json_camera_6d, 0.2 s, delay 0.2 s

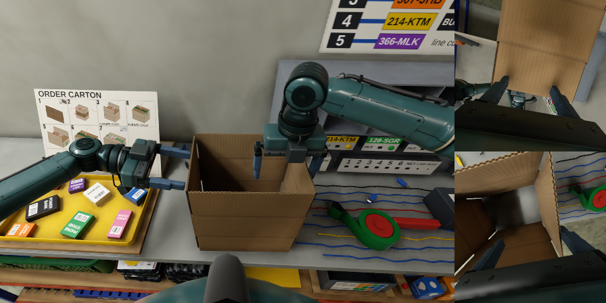R 127 47 501, 1 72 69, 100 0 -1, 110. L -103 41 523, 98 17 13, 2 -69 72, 84. Base. Head 0 44. Camera 654, 0 -72 -70
{"right": {"position": [0.127, 0.047, 0.501], "rotation": [0.013, -0.695, 0.719, 1.000, 0.005, -0.014], "gripper": 0.110}, "left": {"position": [-0.103, 0.041, 0.523], "rotation": [-0.211, 0.700, 0.682, 0.020, -0.695, 0.719], "gripper": 0.084}, "base": [0.000, 0.000, 0.000], "head": [-0.001, 0.769]}

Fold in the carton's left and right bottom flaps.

{"right": {"position": [0.114, 0.047, 0.503], "rotation": [0.013, -0.695, 0.719, 1.000, 0.005, -0.013], "gripper": 0.110}, "left": {"position": [-0.090, 0.041, 0.522], "rotation": [-0.336, 0.674, 0.658, 0.023, -0.693, 0.721], "gripper": 0.084}, "base": [0.000, 0.000, 0.000], "head": [0.000, 0.769]}
